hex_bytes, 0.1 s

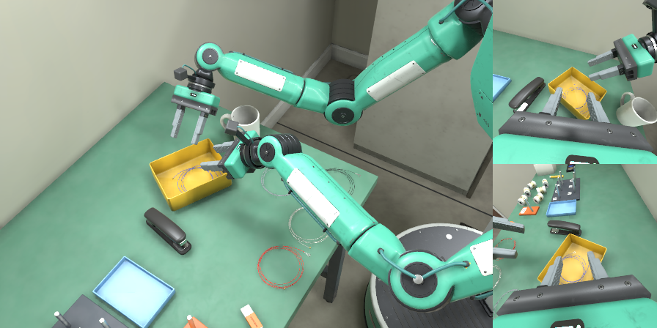R -210 905 831, -34 63 -70, -90 -1 43, 50. L -131 877 735, -75 53 39, 47 1 88, 50. Camera 1053, -5 78 63, 100 6 0

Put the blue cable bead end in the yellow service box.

7FF7F37CD7FD8228068C48097FD7D98008008008C7
